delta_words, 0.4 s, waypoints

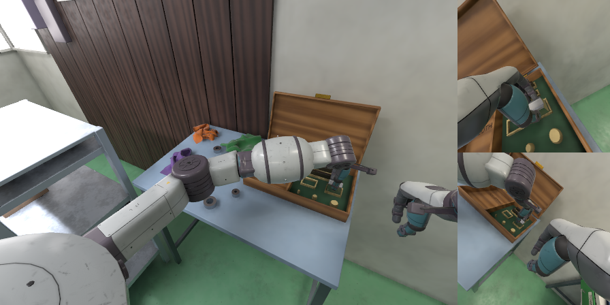R 394 500 312, -1 100 0, 29 0 96, 5, tips 21 40 154, 24 77 155, 9 54 93. L 375 637 589, 1 100 0, -52 0 -85, 29, tips 21 -34 153, 30 -82 155, 5 -83 154. Base. Camera 1554, -5 61 79, 100 8 0

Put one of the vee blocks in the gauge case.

R right 0 open 1t500500500i500499500m500500500 L right 1 down 3 away 1 ccw 1 close 15t503467488i499523493m500512496
